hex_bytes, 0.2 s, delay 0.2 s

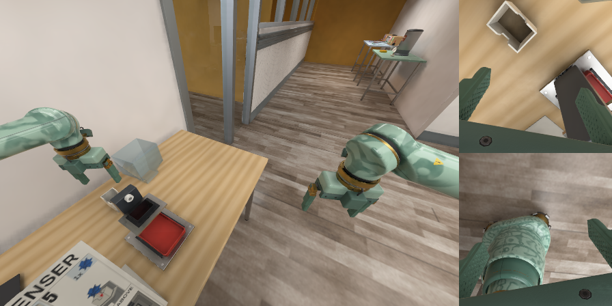R 267 385 213, 0 100 0, 99 0 -15, 110. L -430 404 328, 0 100 0, 100 0 7, 95. Base. Camera 608, 0 66 75, 100 0 0

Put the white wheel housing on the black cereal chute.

8008008008008008000008396FC9FD8027F6A78232800800800
